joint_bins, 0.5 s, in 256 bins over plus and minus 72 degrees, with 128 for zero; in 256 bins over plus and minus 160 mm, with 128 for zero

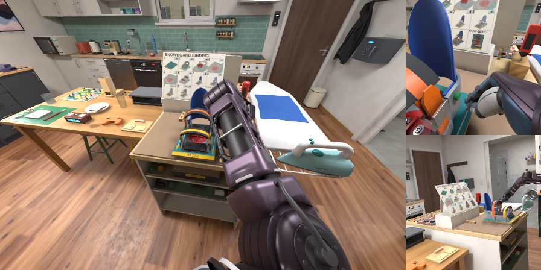R joints 108 28 126 75 120 58 120, 512 -554 93, 48 38 -79, 62 -78 0, 0, tips 12 34 104, 20 40 105, 5 41 105, -8 35 51, -18 34 46. Torso joints 651. Base. Head -43 39. Camera 114 -61 522, 57 -52 -64, -68 -73 0

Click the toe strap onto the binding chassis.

127 126 129 126 128 126 130 0 128 128 128 128 128 128 128 128 128 128 128 128 128 128 128 128 128 128 128 128 128
